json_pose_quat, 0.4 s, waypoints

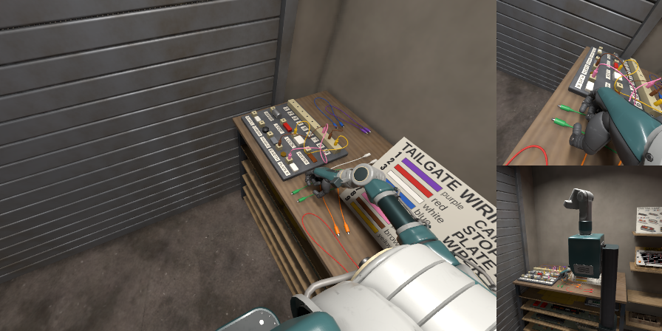R 404 -431 899, 2 34 -94, 100 -2 1, 12, tips 17 28 106, 18 66 108, 6 43 74, -10 41 66, -21 39 59. Base. Head -25 52. Camera 120 -39 1592, 56 -26 -79, -42 -91 0
{"arm": {"position": [0.404, -0.431, 0.899], "rotation": [0.115, -0.703, -0.691, -0.127], "gripper": 0.012, "thumb": [0.017, 0.028, 0.106], "index": [0.018, 0.066, 0.108], "middle": [0.006, 0.043, 0.074], "ring": [-0.010, 0.041, 0.066], "little": [-0.021, 0.039, 0.059]}, "base": [0.000, 0.000, 0.000], "head": [-0.437, 0.906]}

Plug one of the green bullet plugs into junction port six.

{"arm": {"position": [0.410, -0.431, 0.885], "rotation": [0.132, -0.691, -0.697, -0.143], "index": [0.017, 0.067, 0.107], "middle": [0.006, 0.044, 0.073]}, "head": [-0.436, 0.906]}
